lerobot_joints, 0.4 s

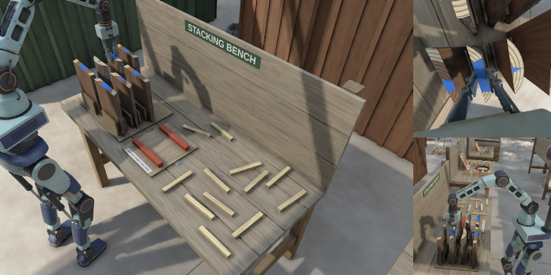R joints -7 43 -11 79 9 59 102, 617 3 257, 0 0 -100, -96 30 0, 26. Torso joints 446. Base. Camera -470 -1215 1144, 63 36 -69, 51 -86 1
{"j1.pos": -7.2, "j2.pos": 43.2, "j3.pos": -11.0, "j4.pos": 78.8, "j5.pos": 8.8, "j6.pos": 58.6, "j7.pos": 101.7, "grip.pos": 19, "t1.pos": 446.3, "forward.pos": 0.0, "left.pos": 0.0, "turn_left.pos": 0.0}

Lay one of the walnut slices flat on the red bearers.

{"j1.pos": -7.2, "j2.pos": 43.2, "j3.pos": -11.1, "j4.pos": 78.7, "j5.pos": 8.8, "j6.pos": 58.6, "j7.pos": 101.7, "grip.pos": 0, "t1.pos": 446.3, "forward.pos": 0.0, "left.pos": -0.1, "turn_left.pos": 0.0}
